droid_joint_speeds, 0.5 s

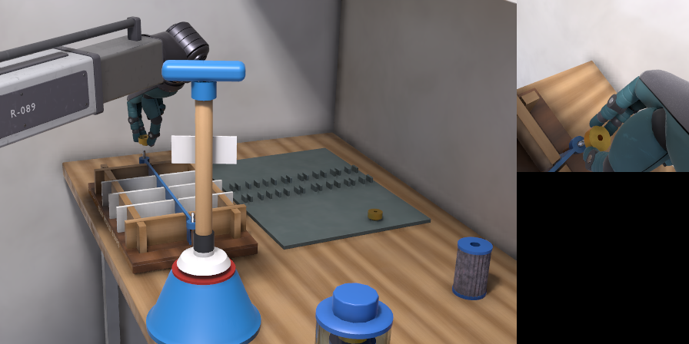R joints -36 91 136 36 -84 -79, 484 461 117, 0 0 -100, -40 92 0, 19, tips 15 29 122, 24 62 123, 5 64 122, -8 29 64, -17 31 57. Torso joints 622. Base. Camera 174 -1125 683, 30 88 -37, 95 -32 2

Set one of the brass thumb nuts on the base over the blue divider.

[0.00, 0.00, -0.002, 0.00, 0.00, 0.00, 0.95, 0.000, 0.000, 0.000, 0.000, 0.000, 0.000, 0.000, 0.000, 0.000, 0.000, 0.000, 0.000, 0.000, 0.000, 0.000, 0.000, -0.010, 0.000, 0.000]
